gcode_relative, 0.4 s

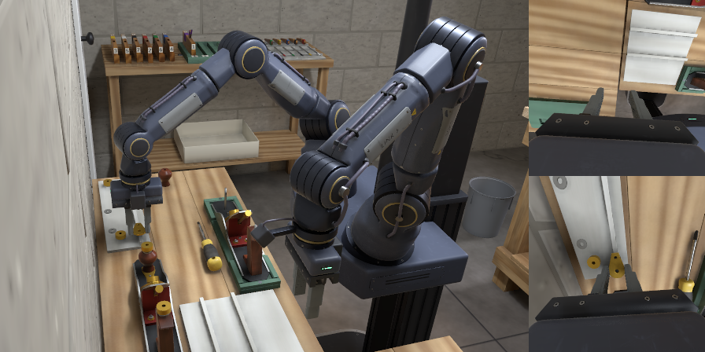R 578 -57 901, 0 0 -100, -100 3 0, 27. L 352 405 1029, 0 0 -100, 0 -100 0, 47. Base. Camera 651 1018 1612, -29 -83 -47, -95 30 6

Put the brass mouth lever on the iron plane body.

T1 G91 G1 X-23.6 Y-7.6 Z22.9 A0.0 B0.0 C28.0 S0.0
T2 G91 G1 X-0.3 Y-0.1 Z0.2
